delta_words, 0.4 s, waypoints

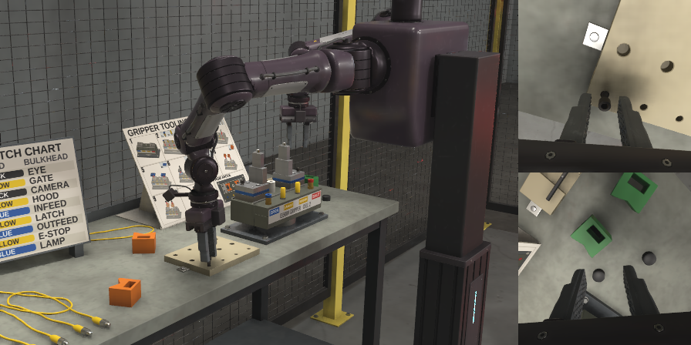R 128 496 2251, 0 100 0, 99 0 13, 38. L -111 624 1609, 8 100 -4, 39 0 92, 28. Base. Camera 657, 0 25 97, 100 -1 0

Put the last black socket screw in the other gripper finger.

R right 0 tipaway 0 L right 1 down 2 tipaway 0 close 28 B500500500
